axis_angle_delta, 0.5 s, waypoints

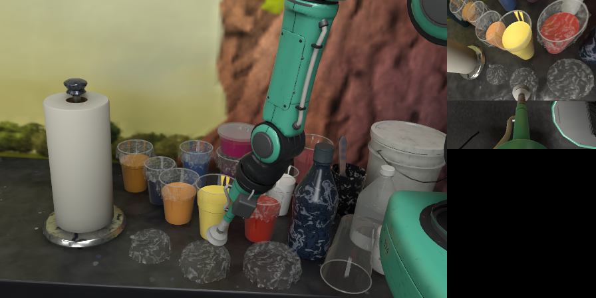R 341 -311 99, 29 -33 -90, -95 -1 -31, 40. Camera 363 390 595, -3 -91 -40, -100 0 7

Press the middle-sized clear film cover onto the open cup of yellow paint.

position: 0.6 -1.3 -3.4; rotation: 0.05 0.11 -0.99 0.5; gripper: 0.0
